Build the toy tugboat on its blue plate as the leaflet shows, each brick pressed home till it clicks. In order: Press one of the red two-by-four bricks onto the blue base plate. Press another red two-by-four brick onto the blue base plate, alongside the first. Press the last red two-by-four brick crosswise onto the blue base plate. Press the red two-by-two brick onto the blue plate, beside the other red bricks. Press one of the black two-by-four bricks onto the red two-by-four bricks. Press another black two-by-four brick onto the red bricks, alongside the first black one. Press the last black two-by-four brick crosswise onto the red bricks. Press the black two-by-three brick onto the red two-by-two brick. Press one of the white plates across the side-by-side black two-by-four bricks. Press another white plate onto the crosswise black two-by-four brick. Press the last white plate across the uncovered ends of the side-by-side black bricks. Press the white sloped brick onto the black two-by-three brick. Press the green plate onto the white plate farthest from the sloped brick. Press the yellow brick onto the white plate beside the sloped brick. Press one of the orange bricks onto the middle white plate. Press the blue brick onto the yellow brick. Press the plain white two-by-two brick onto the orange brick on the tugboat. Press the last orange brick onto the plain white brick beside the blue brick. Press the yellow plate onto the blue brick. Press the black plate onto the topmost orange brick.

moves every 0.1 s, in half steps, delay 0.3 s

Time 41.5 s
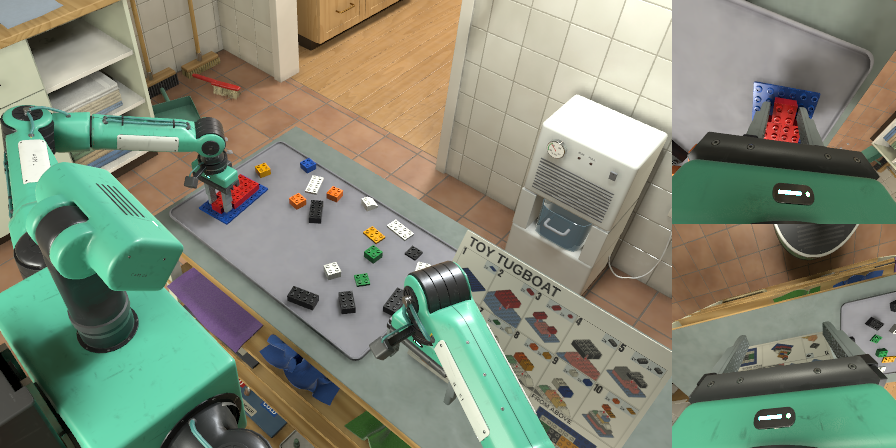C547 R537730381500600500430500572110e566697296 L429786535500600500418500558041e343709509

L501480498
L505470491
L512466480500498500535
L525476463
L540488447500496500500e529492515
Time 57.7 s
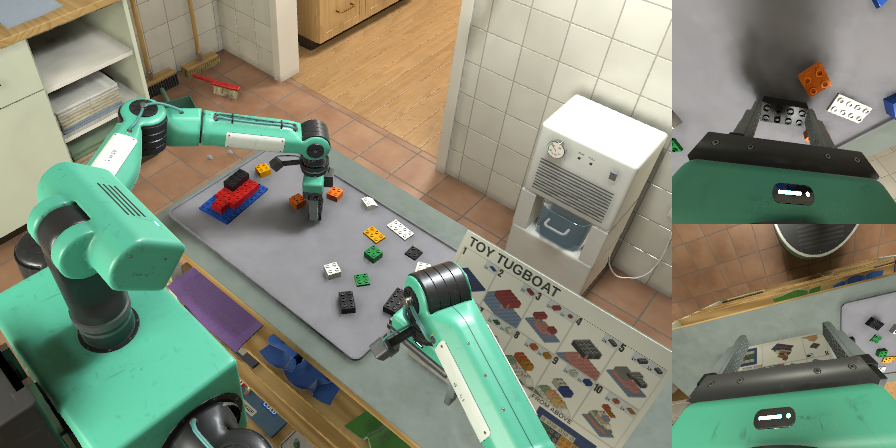C547 R537730381500600500430500572110e566698296 L489784533500600500508500600063e398710517

L407494534500532500500e423500501
L400500536500534500500e419502500
L400498536500534500500e421500494
L405498535500532500500e427500494
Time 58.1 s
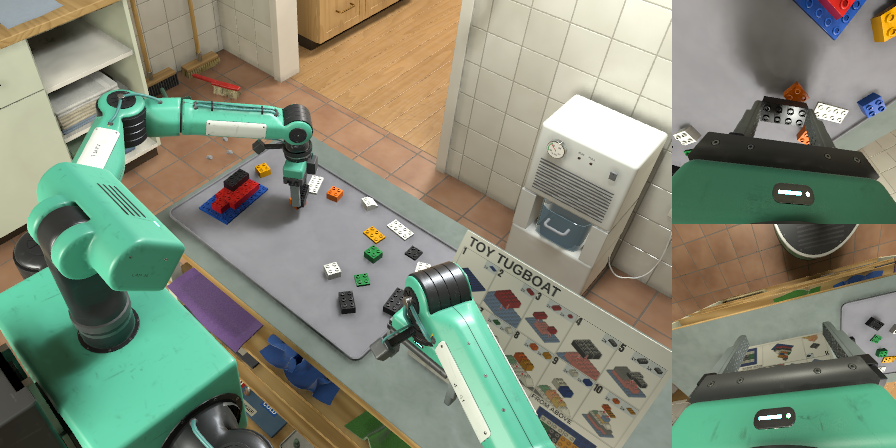C547 R537730381500600500430500572110e566697296 L477777537500600500522500598063e387706518

L414500532500530500500e436502492
L431504524500524500500e452504493
L451506517499518502500e469502493
L473506509
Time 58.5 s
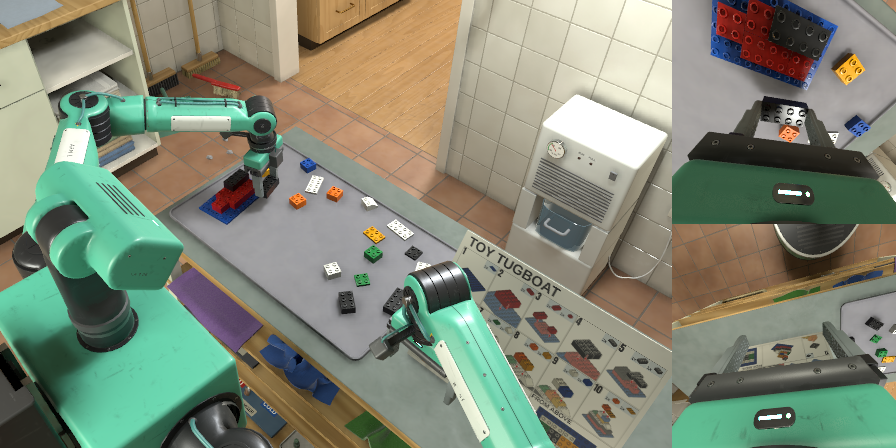C547 R537730381500600500430500572110e566697296 L456777545501600500545500589063e368706517

L489504503500504500500
L496502499
hold
hold
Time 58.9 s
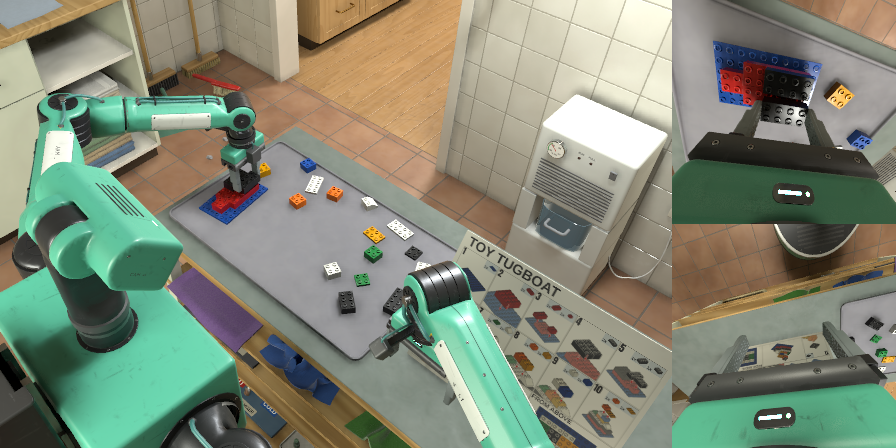C547 R537730381500600500430500572110e566698296 L445779549500600500557500582063e360707515

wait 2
L501498498
hold
L501498496
hold
L501498498
hold
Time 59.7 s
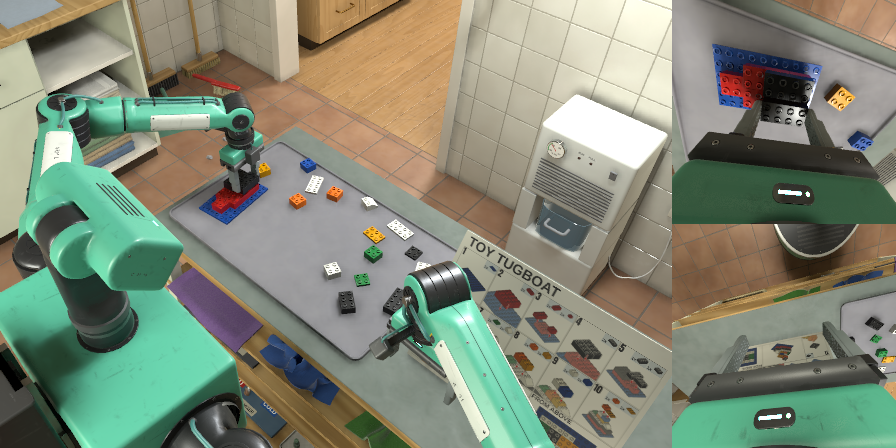C547 R537730381500600500430500572110e566698296 L444779549500600500558500582063e360707515

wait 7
L496500499
L494500500
L494502500
L496502501
